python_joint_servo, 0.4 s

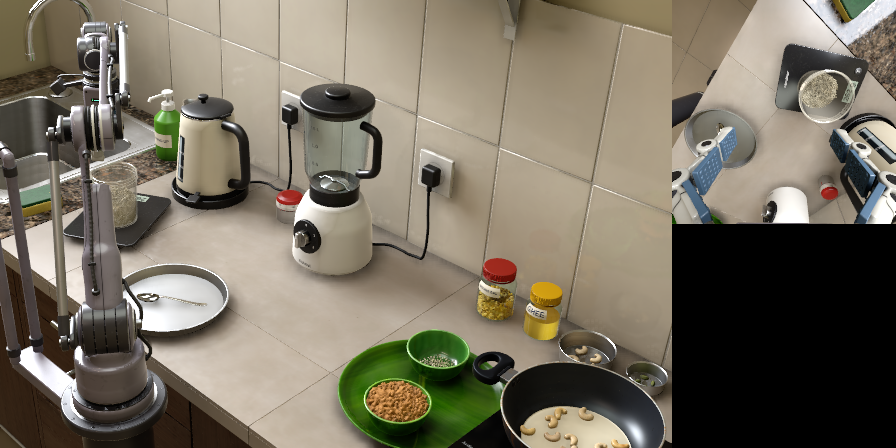R joints -54 36 87 0 91 107, 330 463 231, -1 -1 -100, 79 62 -1, 106. Camera -657 -1071 1110, 64 58 -51, 69 -73 3
arm.servo_j([-0.951, 0.628, 1.518, 0.002, 1.580, 1.859])
arm.gripper.move(0.106)

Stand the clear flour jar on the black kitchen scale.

finish()
